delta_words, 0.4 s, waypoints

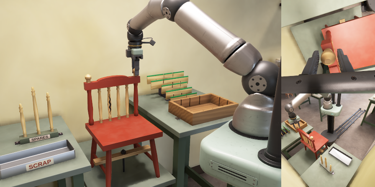R -28 302 1300, 0 100 0, 28 0 -96, 39. Base. Camera 585, 0 30 95, 100 1 0

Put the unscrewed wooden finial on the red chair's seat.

R left 1 cw 51 B500500500
